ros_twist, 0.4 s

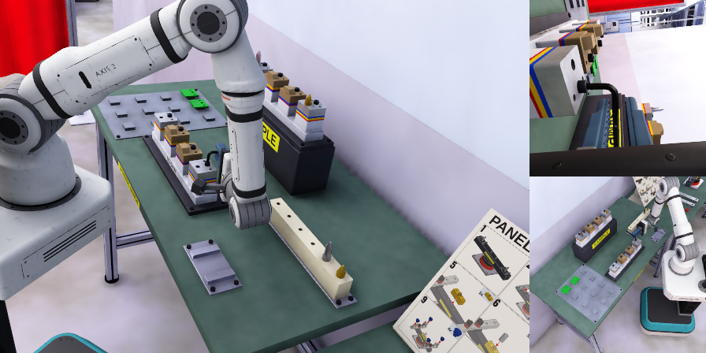R 378 -227 129, 66 75 -1, 1 0 100, 16. Base. Camera -458 -724 691, 77 35 -53, 48 -87 13

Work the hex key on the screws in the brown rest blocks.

twist: {linear: {x: 0.000, y: 0.006, z: 0.004}, angular: {x: -0.52, y: 0.70, z: 0.04}}
gripper: {position: 0.016}
cmd_vel: {linear: {x: 0.000, y: 0.000}, angular: {z: 0.000}}
